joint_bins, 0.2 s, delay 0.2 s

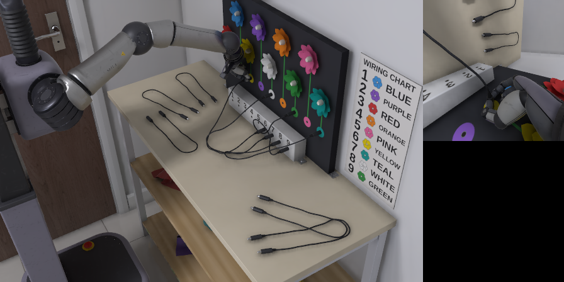R joints 116 -14 -17 52 -126 44 49, 693 -81 121, 57 -30 -77, -1 93 -37, 2, tips 17 27 90, 16 46 93, 5 38 52, -8 36 47. Torso joints 724. Base. Camera -89 -1319 1013, 36 70 -62, 87 -49 -6

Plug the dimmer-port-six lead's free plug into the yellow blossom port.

127 128 128 127 128 128 128 0 128 128 128 128 128 128 128 128 128 128 128 128 128 128 128 128
